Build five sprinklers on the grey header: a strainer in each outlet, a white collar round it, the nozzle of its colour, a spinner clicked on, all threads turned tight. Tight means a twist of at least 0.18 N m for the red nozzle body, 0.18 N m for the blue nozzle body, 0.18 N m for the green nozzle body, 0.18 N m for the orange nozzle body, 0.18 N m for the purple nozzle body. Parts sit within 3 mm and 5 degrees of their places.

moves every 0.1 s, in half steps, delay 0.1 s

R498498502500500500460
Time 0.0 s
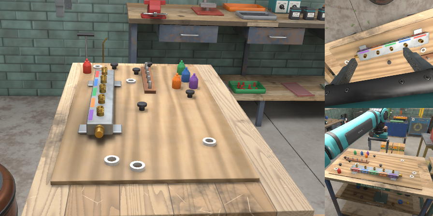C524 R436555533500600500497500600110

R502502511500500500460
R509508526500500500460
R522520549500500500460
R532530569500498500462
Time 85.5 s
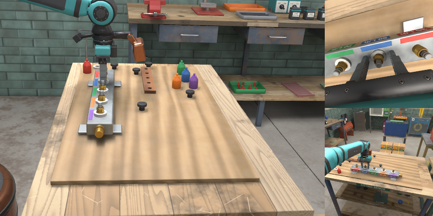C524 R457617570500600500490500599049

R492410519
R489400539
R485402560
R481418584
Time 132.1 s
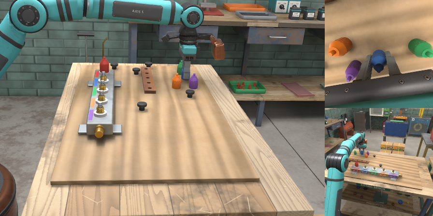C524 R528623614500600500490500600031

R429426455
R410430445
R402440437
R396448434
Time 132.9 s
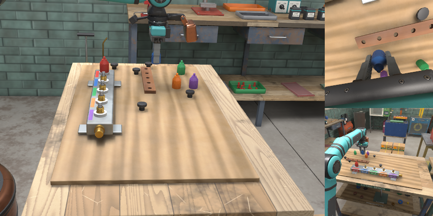C524 R498606595500600500490500600031

R389474431
R389478431
R389484431
R391490431498500500500
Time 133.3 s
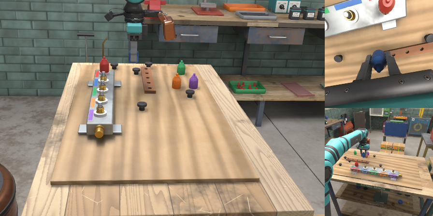C524 R478602583500600501490499600031

R398498437
R410506445
R432518459
R454526473
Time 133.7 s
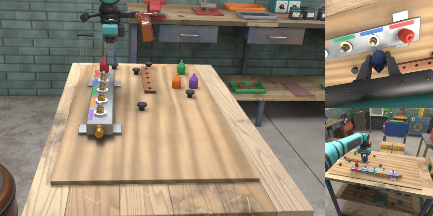C524 R461602572500600500490500600031

R476524486
R489518494
R496508499
hold
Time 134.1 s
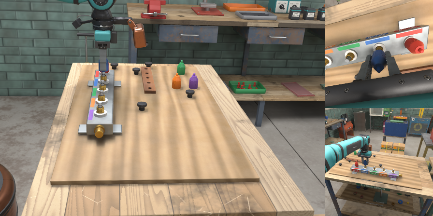C524 R457607570500600500490500600031

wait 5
R498498502
hold
hold
hold
hold
R500502500
R500508500
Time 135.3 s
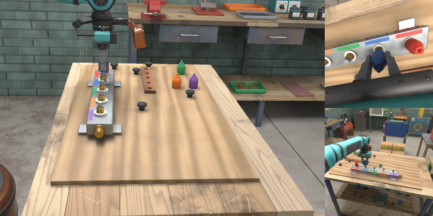C524 R457607570500600500490500600031

R498512500
R498512500
R498512500
R498512502
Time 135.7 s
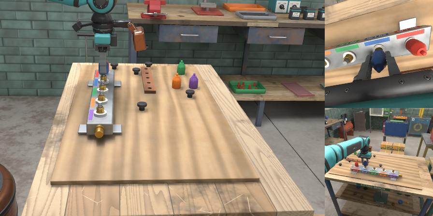C524 R457609570500600500490500600031

R498512502
R498510500
R498510500
R498512500
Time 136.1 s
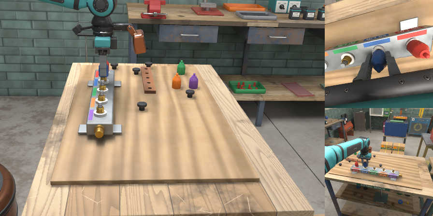C524 R457611570500600500490500600031

R498512500
R498510500
hold
hold
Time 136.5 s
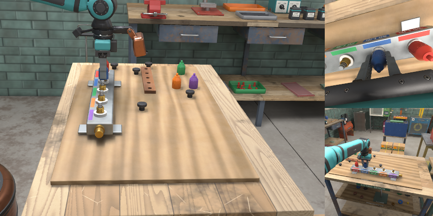C524 R457614570500600500490500600031

R498500502500546500500
R498500502500594500500
R498500502500628500500
R498500500500636500500
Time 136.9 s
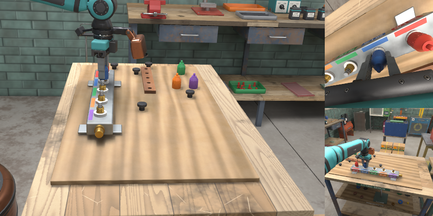C524 R457614570500600500533500594031

R498500500500636500500
R498500500500636500500
R498500500500636500500
R498500500500636500500
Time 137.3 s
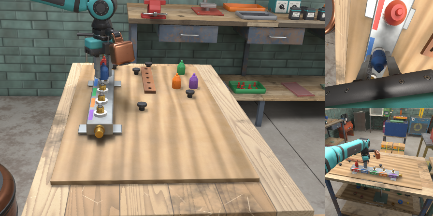C524 R457614570500600500588500548031

R498500500500636500500
R498500500498636500500
R498500500498636500500
R498500500500634500500
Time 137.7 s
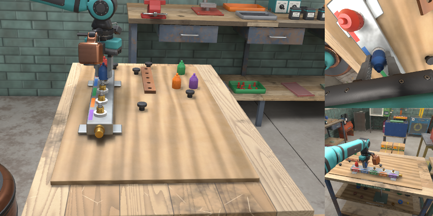C524 R457614570500600500594500467031

R496500499500616500500
R496500499500594500500
R496500499500568500500
R496500499500550502510
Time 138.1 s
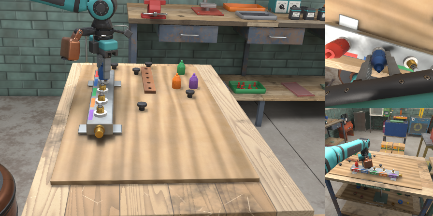C524 R457614570500600500553500415031

R496500499500530502500
hold
hold
R498498500500492500500
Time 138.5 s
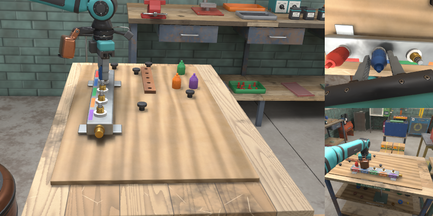C524 R457614570499600500537500407041

R498498500500452498500
R498498500500408498500
R498498502500378500500
R500498502500366500500
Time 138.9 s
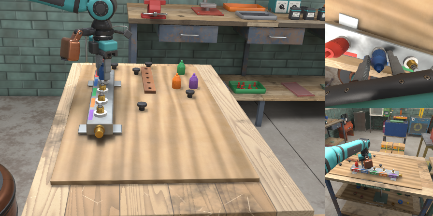C524 R457614570500600500573500432041

R500498502500364500500
R498496500500364498500
R498496500500364498500
R498496500500364498500
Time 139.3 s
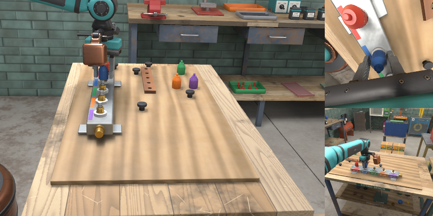C524 R457614570500600500600500498041

R498498500500364500500
R498498500500364500500
R498498500500364498500
R498498500500364498500
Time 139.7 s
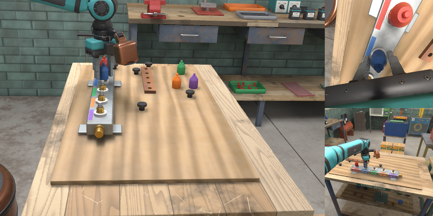C524 R457614570499600500560500580041

R498498500500364498500
R498498500500364500500
R498496502500366500500
R498496502500366500500
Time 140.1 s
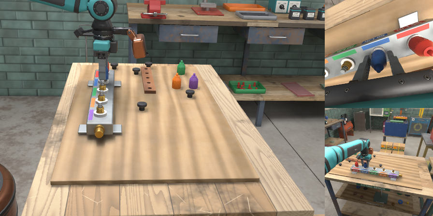C524 R457614570500600500491500600041

R498496500502364500500
R498498500502364500500
R498498500502364500500
R498498500500364500500
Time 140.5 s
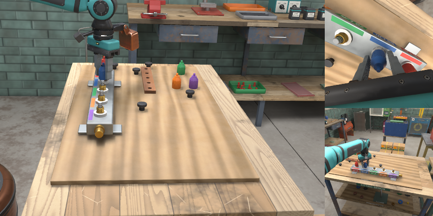C524 R457614570500600500421500561041

R498498500500364500500
R498498500500364500500
R498498500500364500500
R498496500500364500500
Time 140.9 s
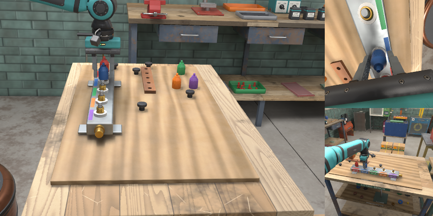C524 R457614570500600500404500471041

R498496500500364500500
R498496500500372502500
R498498500500412502500
R500498502500456500500
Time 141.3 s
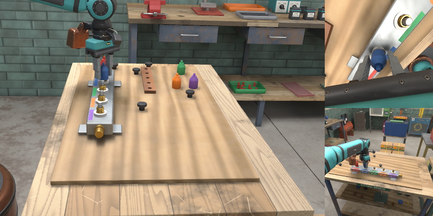C524 R457614570500600500450500413041

hold
R498498500500498500484
hold
hold
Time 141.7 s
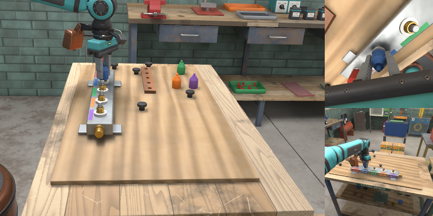C524 R457614570500600500455500411031

hold
R498498500500508500500
R498498500500548500500
R498498500500592500500
R498498500500622500500
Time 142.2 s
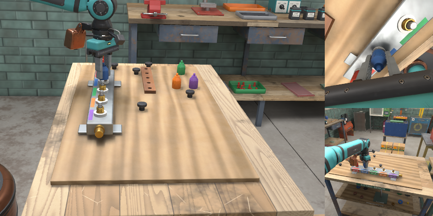C524 R457614570500600500435500424031

R498498500500632500500
R498498500500636500500
R498498500500636500500
R498498500500636500500
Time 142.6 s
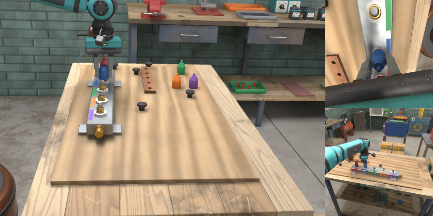C524 R457614570500600500401500486031

R498498500500636500500
R498498500500636500500
R498498500500636500500
R498498500500636500500
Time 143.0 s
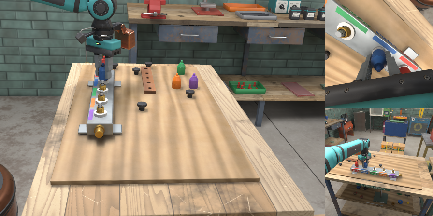C524 R457614570500600500423500564031

R496498499500636500500
R496498501500636500500
R496498501500636500500
R496498501500636500500
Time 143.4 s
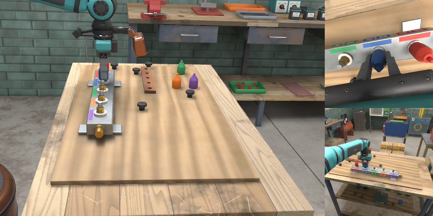C524 R457614570500600500496500600031

R496498501500636500500
R496498501500636500500
R498498502500636500500
R498498502500636500500
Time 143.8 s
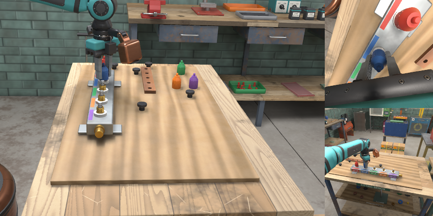C524 R457614570500600500572500570031

R498498502500634500500
R498498502500636500500
R498498502500636500500
R498498502500636500500
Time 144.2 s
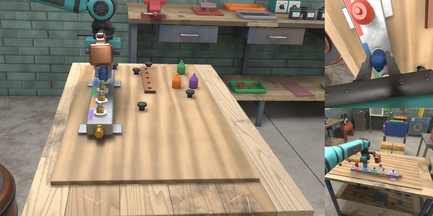C524 R457614570500600500600500494031

R498498502500636500500
R498498502500636500500
R498498502500628500500
R498498502500588500500
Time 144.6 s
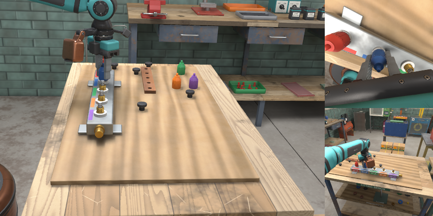C524 R457614570500600500562500422031

R498498502500544500500
hold
hold
hold
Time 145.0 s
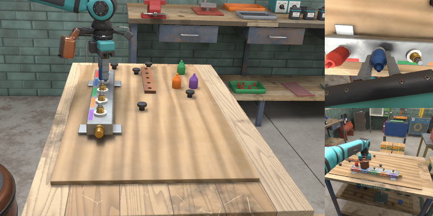C524 R457614570500600500537500407031

R498498502500500500510
hold
hold
hold
R498498500500492500500
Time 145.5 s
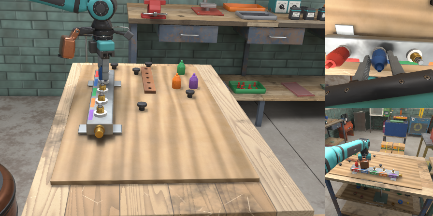C524 R457614570500600500537500407041

R498498500500456500500
R500498500500412500500
R500498500500382500500
R498498500500372500500
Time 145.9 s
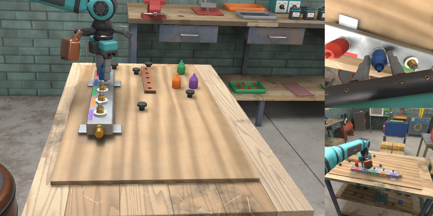C524 R457614570500600500565500424041

R498498500500370500500
R498496500500368498500
R498496500500368498500
R498498500500370498500
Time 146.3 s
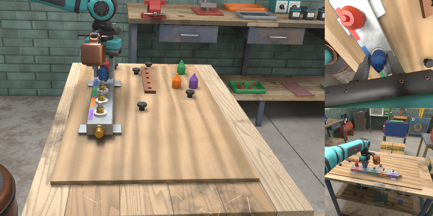C524 R457614570500600500600500494041

R498498500500370500500
R498498502500370500500
R498498502500370500500
R498498500500370498500
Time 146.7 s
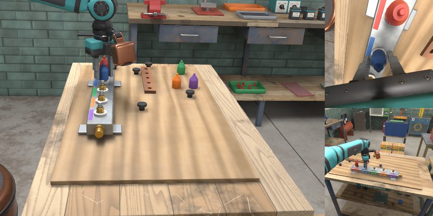C524 R457614570499600500574501567041

R498498500500370498500
R498498500500368498500
R498496500500368500500
R498496500500370500500
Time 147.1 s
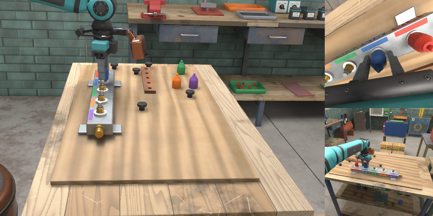C524 R457614570500600500502500600041

R498498500500370500500
R498498500502370500500
R498498500502368500500
R498498500500370500500
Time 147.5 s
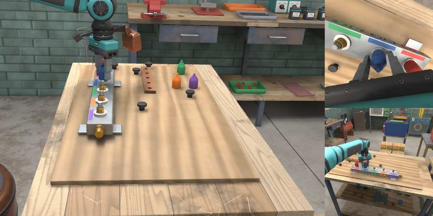C524 R457614570500600500430500571041

R498498500500370500500
R498498502500370500500
R498496500500370502500
R498498500500370500500
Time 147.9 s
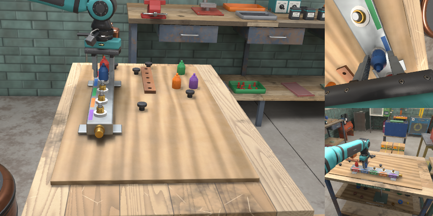C524 R457614570500600500400500499041

R498498500500370500500
R498498500500368500500
R498496500500368502500
R498498500500376502500
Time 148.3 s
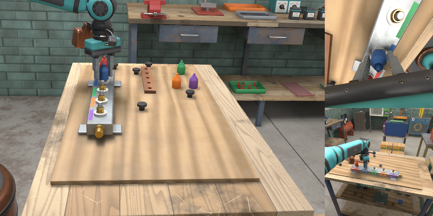C524 R457614570500600500432500427041

R500498502500414500500
hold
hold
R498498500500498500485
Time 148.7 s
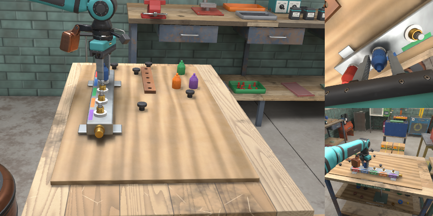C524 R457614570500600500473500404041

hold
hold
hold
R498498500500508500500
R498498500500546500500
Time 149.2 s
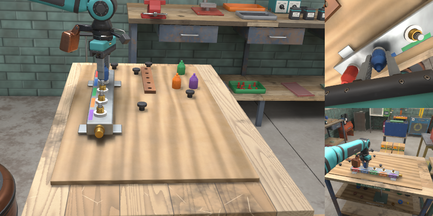C524 R457614570500600500474500404031

R498498500500590500500
R498498502500622500500
R498498502500632500500
R498498502500634500500
